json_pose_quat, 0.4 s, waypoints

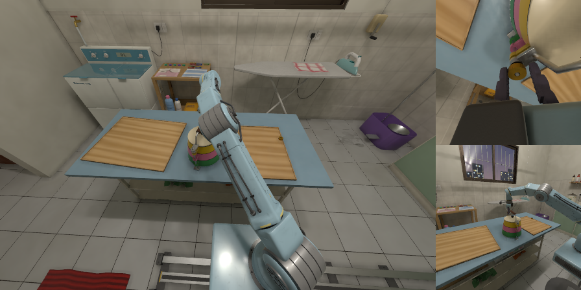R 676 250 186, -1 -1 -100, -75 66 0, 32. Base. Camera 19 188 675, 67 3 -74, 4 -100 0
{"arm": {"position": [0.676, 0.250, 0.186], "rotation": [0.004, 0.412, -0.911, 0.001], "gripper": 0.032}, "base": [0.000, 0.000, 0.000]}

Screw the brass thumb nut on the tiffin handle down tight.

{"arm": {"position": [0.681, 0.253, 0.185], "rotation": [0.002, 0.515, -0.857, -0.002]}}
